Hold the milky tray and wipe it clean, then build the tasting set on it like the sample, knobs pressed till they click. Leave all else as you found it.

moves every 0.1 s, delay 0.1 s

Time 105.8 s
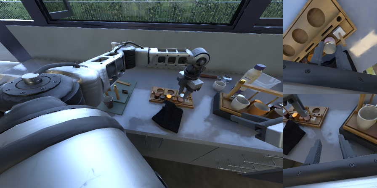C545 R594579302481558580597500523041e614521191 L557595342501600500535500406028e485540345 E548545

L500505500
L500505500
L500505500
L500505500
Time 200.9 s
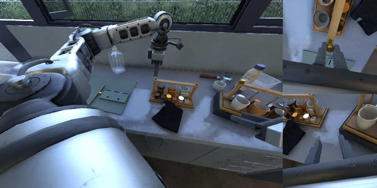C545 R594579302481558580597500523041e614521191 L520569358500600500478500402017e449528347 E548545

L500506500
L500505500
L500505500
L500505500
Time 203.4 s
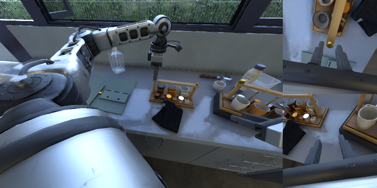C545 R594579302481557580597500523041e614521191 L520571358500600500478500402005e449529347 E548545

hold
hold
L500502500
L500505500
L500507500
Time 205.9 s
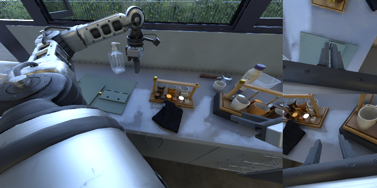C545 R594579302481557580597500523041e614521191 L490565358500600500477500403013e420528334 E548545

L445500501
L445500501500500501504e466504466
L445500501e469507465
L444500501499500500504
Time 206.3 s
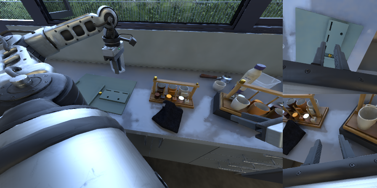C545 R594579302481557580597500523041e614521191 L465565359500600500476500403021e405529319 E548545

L445505500499501500500e477496462
L448511500500501501503e480490462
L458524501
L472539501
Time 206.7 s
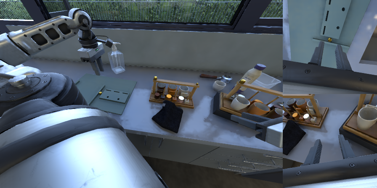C545 R594579302481557580597500523041e614521191 L442569359500600500476500403028e396527303 E548545

L484548501
L493550500e498504496
L498543500
L500532500
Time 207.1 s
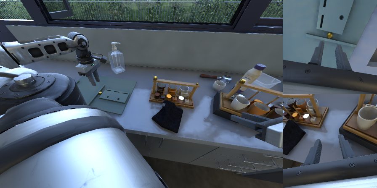C545 R594579302481557580597500523041e614521191 L436590359500600499476499403028e395528300 E548545

L500519500
hold
hold
hold
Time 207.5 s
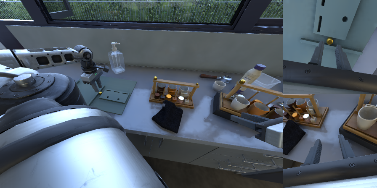C545 R594579302481558580597500523041e614521191 L436597359500600500476500403028e395528301 E548545

L500500500500501500500
L500502500
L500512500
L500520500
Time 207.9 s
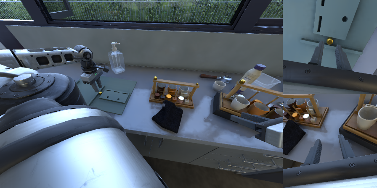C545 R594579302481557580597500523041e614521191 L436598359500600500475500403028e395528301 E548545

L500520500
L500515500
L500509500
L500504500
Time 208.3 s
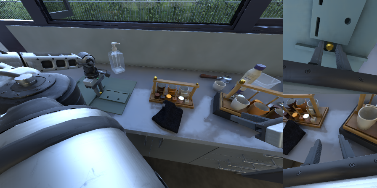C545 R594579302481558580597500523041e614521191 L436605359500600500475500403028e396528303 E548545

Le500504500
hold
hold
L501500500500500500479
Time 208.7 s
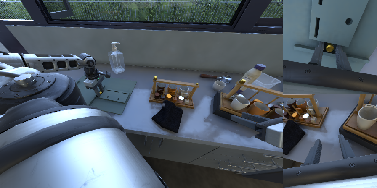C545 R594579302481557580597500523041e614521191 L436606359500600500475500403028e396528303 E548545

hold
hold
L500500500
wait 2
L500494500
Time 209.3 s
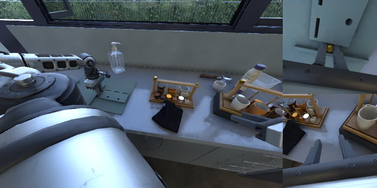C545 R594579302481557580597500523041e614521191 L436606359500600500475500403017e396528303 E548545

L502487499
L513479497
L527474494
L540476490
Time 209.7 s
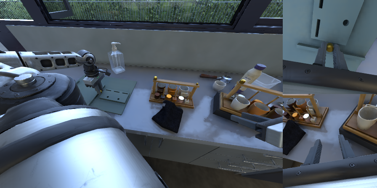C545 R594579302481557580597500523041e614521191 L440599358500600500475500403017e396527304 E548545

L547481488e508505520
L550485488
L551487488
L551488487
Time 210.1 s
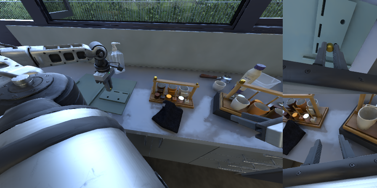C545 R594579302481558580597500523041e614521191 L461591353499600500475500403017e402529315 E548545

L552488488500500499500
L552489488
L551489488
L551488489
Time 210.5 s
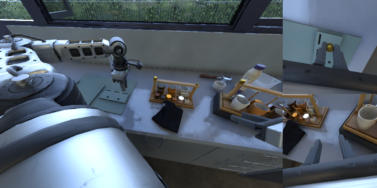C545 R594579302481558580597500523041e614521191 L483585347499600500475500403017e416529331 E548545

L552487491
L553488494
L552488495
Re500500499 L552488497500500499500e551493520
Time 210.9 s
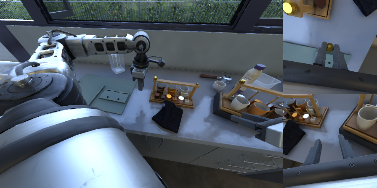C545 R594579302482558580597500523041e613521191 L506580344499600500475500403017e437529344 E548545

L552488499
L553488501
L553488502
L552488503500500499500
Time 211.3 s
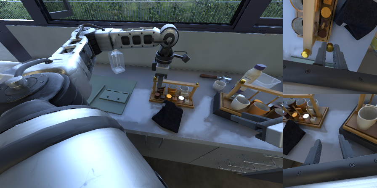C545 R594579302482558580597500523041e613521191 L529574343499600500475500403017e461526349 E548545

L552488503
L552488503
L552489503500500500500
L549490503
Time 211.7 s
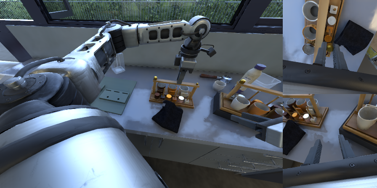C545 R594579302482558580597500523041e613521191 L552569344499600499475499403017e484523346 E548545

L545493503
L535498503
L524503503
L512503503
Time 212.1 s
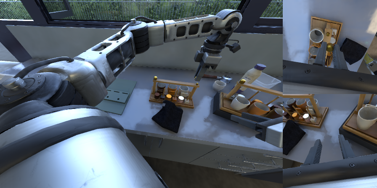C545 R594579302481558580597500523041e613521191 L570567345499600499475499403017e500522340 E548545

L503502501
hold
hold
hold
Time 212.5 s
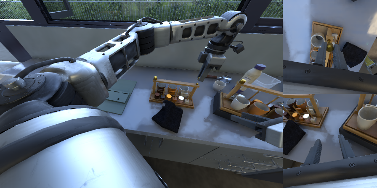C545 R594579302481558580597500523041e614521191 L572567345500600500475500403017e501522339 E548545

L500502501
L500504501
L500506501
L499506501
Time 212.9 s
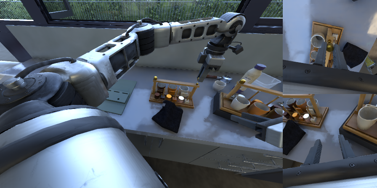C545 R594579302481558580597500523041e613521191 L572569346500600500475500403017e501523339 E548545

L499505501
L500505500
L501506500
L500506500
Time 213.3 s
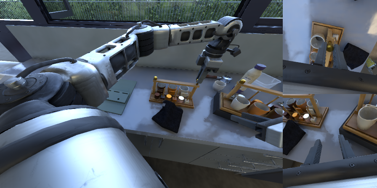C545 R594579302481558580597500523041e613521191 L572572346500600500475500403017e500524340 E548545

L500506500
L500505500
L500506500
L500508500
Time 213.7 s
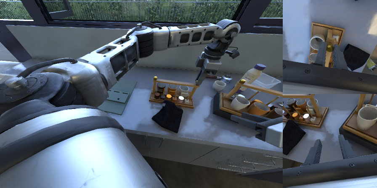C545 R594579302481557580597500523041e614521192 L572573346500600500475500403017e500525340 E548545

L499509500
hold
L500506501
L500500500
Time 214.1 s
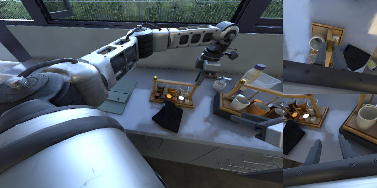C545 R594579302481557580597500523041e614521191 L572574346500600500475500403017e500525340 E548545

hold
hold
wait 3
L501493500
L501485500
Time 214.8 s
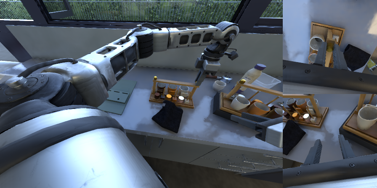C545 R594579302481558580597500523041e614521191 L572574346499600500475500403017e500525340 E548545

L500483500
L499487500
L500493500
hold
